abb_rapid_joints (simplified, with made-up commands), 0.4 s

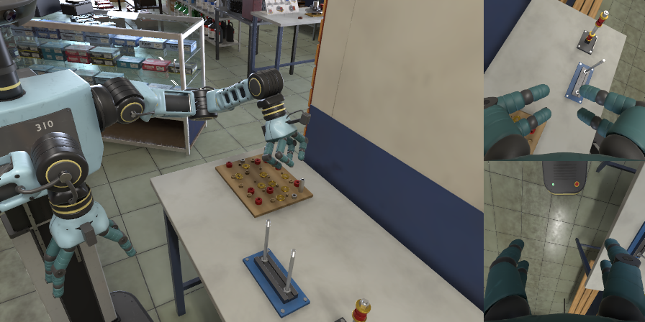R joints 100 20 -83 99 101 -98 -9, 412 -8 292, 0 0 -100, 0 100 0, 112, tips 19 -66 131, 19 66 131, -19 66 131, -19 -66 131. L joints -17 67 46 112 75 -90 107, 446 497 292, 53 -2 -84, 17 -98 13, 35, tips 19 25 110, 19 -25 110, -19 -25 110, -19 25 110. Torso joints 788. Base. Camera 883 -94 802, -60 57 -57, 67 74 3
T_ROB_R: MoveAbsJ [99.6,19.6,-83.1,99.0,100.6,-98.4,-9.2], v10, fine, tool0;
T_ROB_R: g_MoveTo 111.7;
T_ROB_R: Set_thumb [18.6,-65.8,131.2];
T_ROB_R: Set_index [18.6,65.7,131.2];
T_ROB_R: Set_middle [-18.6,65.7,131.2];
T_ROB_R: Set_ring [-18.6,-65.7,131.2];
T_ROB_L: MoveAbsJ [-17.4,66.5,46.0,112.1,74.8,-89.8,106.5], v10, fine, tool0;
T_ROB_L: g_MoveTo 34.6;
T_ROB_L: Set_thumb [18.6,25.3,109.6];
T_ROB_L: Set_index [18.6,-25.5,109.8];
T_ROB_L: Set_middle [-18.6,-25.4,109.8];
T_ROB_L: Set_ring [-18.6,25.5,109.8];
Set_torso [787.5];
Set_base [0.0,0.0,0.0];

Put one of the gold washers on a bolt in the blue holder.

T_ROB_R: MoveAbsJ [99.5,19.7,-83.1,98.9,100.6,-98.4,-9.4], v10, fine, tool0;
T_ROB_L: MoveAbsJ [-34.2,41.7,69.7,113.4,50.1,-83.7,103.7], v500, fine, tool0;
T_ROB_L: g_MoveTo 34.2;
T_ROB_L: Set_thumb [18.6,25.4,109.4];
T_ROB_L: Set_index [18.6,-25.3,109.7];
T_ROB_L: Set_middle [-18.6,-25.3,109.7];
T_ROB_L: Set_ring [-18.6,25.2,109.7];
Set_base [0.0,0.1,0.0];
